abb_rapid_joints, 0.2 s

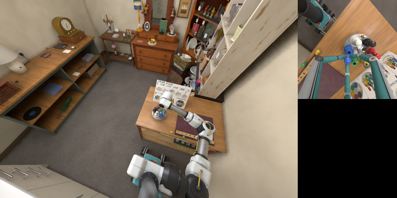R joints 75 16 -82 99 76 -96 65, 542 53 973, -1 -1 -100, 96 27 -1, 16, tips 0 -14 198, 13 7 199, -12 7 199. Torso joints 444. Base. Camera 47 22 1957, 51 20 -84, 37 -93 0
MoveAbsJ [74.7,16.1,-81.8,98.9,75.8,-96.5,65.1], vmax, fine, tool0;
g_MoveTo 16.0;
Set_thumb [0.0,-14.2,197.9];
Set_index [12.6,7.5,198.6];
Set_middle [-12.5,7.1,198.8];
Set_torso [444.4];
Set_base [0.0,0.0,0.0];

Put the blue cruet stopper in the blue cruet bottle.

MoveAbsJ [73.7,14.8,-82.6,97.6,74.3,-95.2,65.1], vmax, fine, tool0;
g_MoveTo 17.0;
Set_thumb [0.0,6.3,190.6];
Set_index [-16.8,-8.6,184.6];
Set_middle [16.0,-12.2,183.8];
